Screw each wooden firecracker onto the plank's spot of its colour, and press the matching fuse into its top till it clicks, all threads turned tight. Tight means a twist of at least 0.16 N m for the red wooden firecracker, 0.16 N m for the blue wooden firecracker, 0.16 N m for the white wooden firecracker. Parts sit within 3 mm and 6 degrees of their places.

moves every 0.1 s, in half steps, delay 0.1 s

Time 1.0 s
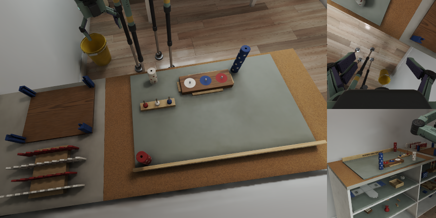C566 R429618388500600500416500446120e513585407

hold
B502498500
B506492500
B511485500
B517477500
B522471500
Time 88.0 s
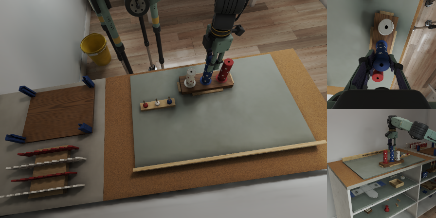C566 R536633355500600500483500598036e544586444

R500500500500612500500e507522495
R500500500500614500500e502508498
R500500500500614500500e500504498
R500502500500612500500e498496500
R500502500500610500500
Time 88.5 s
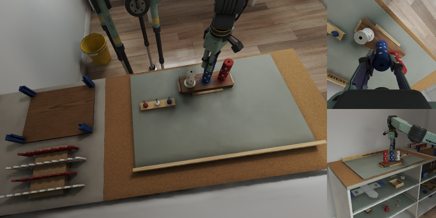C566 R536633355500600500576500565036e546591443

R500502500500614500500e498494500
R500502498500616500500
R500502500500612500500e500498502
R500502498500612500500e498492500
R500502500500612500500
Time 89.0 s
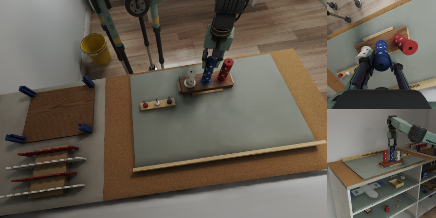C566 R536633355500600500595500467036e546591443

R500502498500614500500e500502498
R500502498500612500500
R498502500500612500500e500498500
R498502500500612500500e498492500
R498502500500614500500e500500500
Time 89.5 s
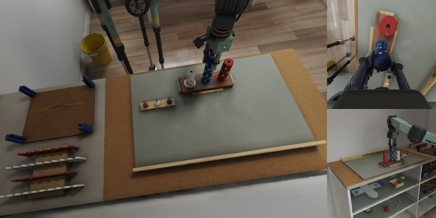C566 R536633355500600500520500402036e546591443

R500502500500614500500e500500502
R500502500500614500500e502506500
R498502500500614500500e498494502
R498502500500604500500e499498504
R498502500500566500500
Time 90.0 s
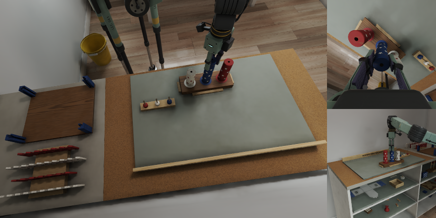C566 R536633355500600500426500433036e546590443

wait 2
R500502500500500500500
hold
R500502500500500500510
R500502500500500500508
R500502500500490500500
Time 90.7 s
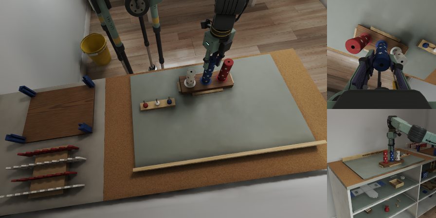C566 R536633355500600500413500450036e546591442

R500500500500452500500
R500500500500412500500
R500500500500392500500
R500498500500388500500e484456509
R500498500500386500500e485462508
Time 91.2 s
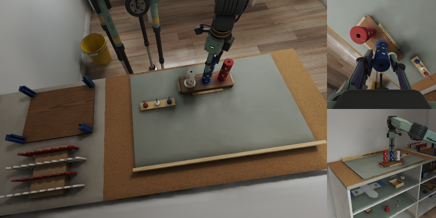C566 R536634355500600500451500413044e544587443

R500498500500388500500e495488503
R500500500500388500500e500500502
R500500500500388500500e502504500
R500500500500386500500e500500502
R500500500500386500500e502504500
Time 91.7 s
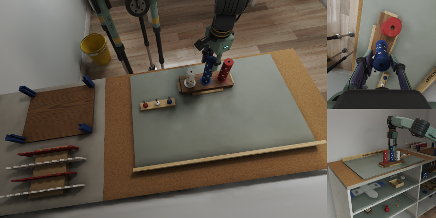C566 R536634355500600500551500414044e543582444

R500500500500388500500
R500500500500388500500e500500500
R500500500500386498500e500500502
R500500500500390500500e502508498
R500500500500386500500e498496500
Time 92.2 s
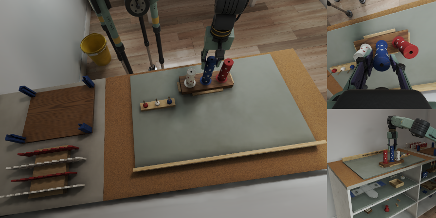C566 R536634355500600500600500501044e542582444

R500500500500386500500e502506498
R500500500500390500500e500498500
R500500500500386500500e502506498
R500498500500386500500e498496500
R500500500500386500500e500500500
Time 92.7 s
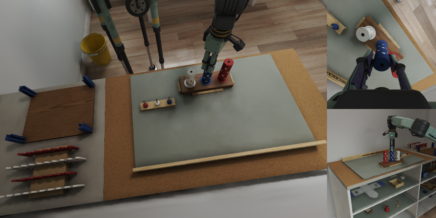C566 R536633355500600500550500587044e543582444

R500500500500388500500e498496500
R500500500500390500500e500500500
R500500500500388500500e500498500
R500500500500394500500
R500500500500436500500
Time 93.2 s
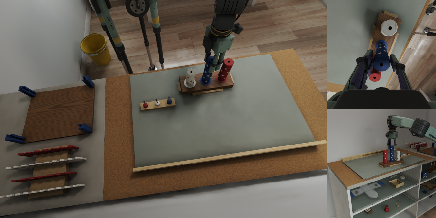C566 R536633355500600500450500586044e542582444

R500500500500476500500
R500500500
hold
R500500500500502500486
hold
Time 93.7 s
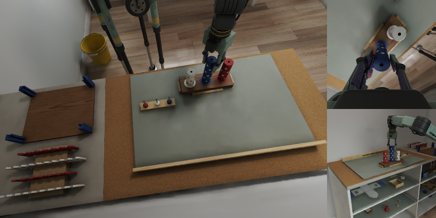C566 R536633355500600500427500568044e541579445

R500500500500500500500
hold
hold
hold
R500500500500500500492
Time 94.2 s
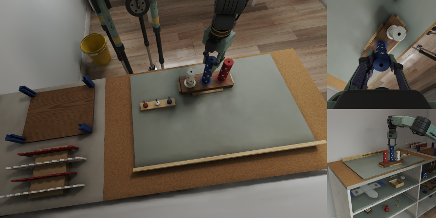C566 R536633355500600500427500569036e541579445

hold
hold
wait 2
R500500500500544500500
R500500500500588500500e515538494
R500500500500604500500
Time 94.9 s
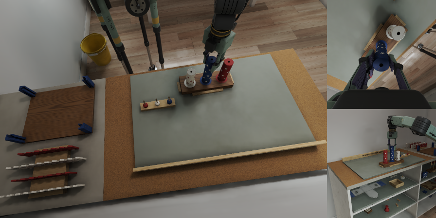C566 R536633355500600500436500577036e542580445

R500500498500606500500
R500502498500606500500
R500502500500608502500
R500502500500608502500e504512499
R500502500500606500500
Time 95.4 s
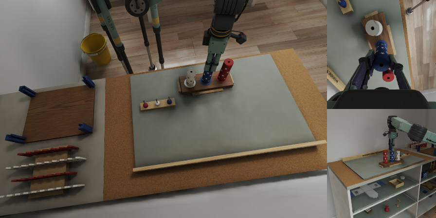C566 R536633355500600500528500596036e545590443

R500502498500608500500e502508498
R500502498500606500500e498494500
R500502498500608500500
R498502500500608500500e500500500
R498502498500608500500e500498502
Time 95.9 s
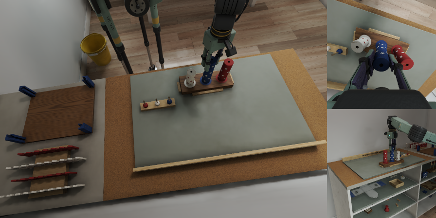C566 R536634355500600500595500530036e546591443

R498502500500608500500e500500500
R498502498500608500500e498492502
R498502500500608500500
R498502500500606500500e500500500
R498502500500606500500e500500500
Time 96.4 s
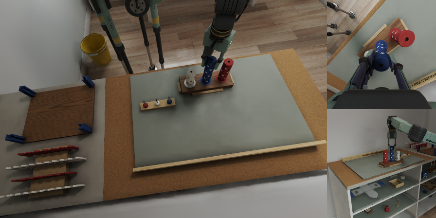C566 R536634355500600500571500430036e546591443

R498502500500608500500
R498502500500606500500e500500500
R498502500500594500500e497490504
R498504500500580500500
R500504500500564500500
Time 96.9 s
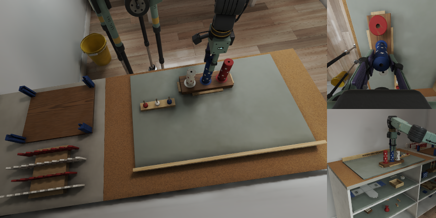C566 R536634355500600500495500400037e546591443

R500502500500548500500e500502500
R500502498500528500500
hold
hold
hold
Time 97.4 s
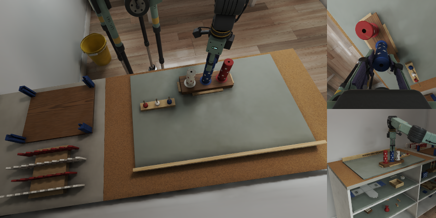C566 R536634355500600500462500407036e546591442

hold
R500502500500502500514
hold
hold
R500500500500502500500
hold
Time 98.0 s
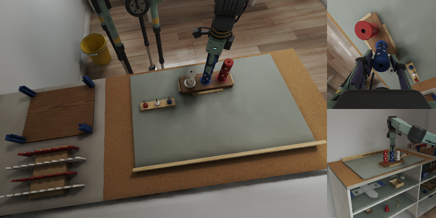C566 R536634355500600500461500408050e546592442

hold
hold
hold
R500472500500500500491
R498446500
R490442496
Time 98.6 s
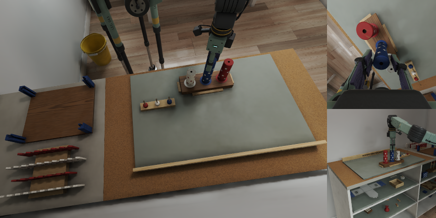C566 R536630355500600500461500408047e546591442

R477454490
R453474476e491470472
R431492464
R416506457
R410514454
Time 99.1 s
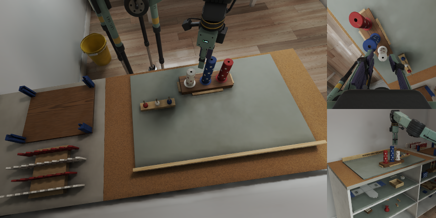C566 R524622349500600500461500408041e543583436

R410522454
R408526454
R410530456
R414534457
R416542457
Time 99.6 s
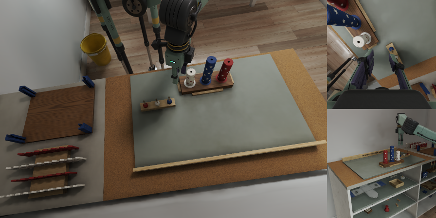C566 R500629337500600500461501408041e541581418

R422548460
R427558463
R438562469
R459560479
R480548488
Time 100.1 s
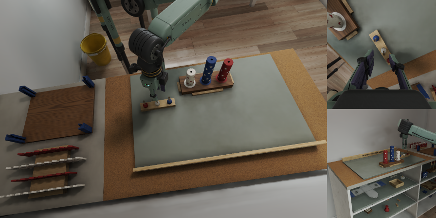C566 R481644327500600501461501408041e536584400

R492528497
hold
hold
hold
hold
hold
